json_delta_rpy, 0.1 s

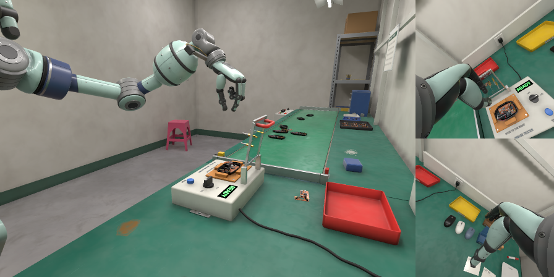R 448 63 398, 0 0 -100, 100 0 0, 96, tips 15 -12 123, 21 106 124, 4 106 125, -13 107 122. L 493 608 270, -3 0 -100, -100 1 3, 5, tips 15 -32 124, 16 -60 125, 7 -43 74, -10 -40 66. Camera 789 -52 349, -48 85 -24, 87 49 0

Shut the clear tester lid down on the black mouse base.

{"left": {"position": {"x": 14.3, "y": 1.7, "z": 2.7}, "grip": 0.04}}
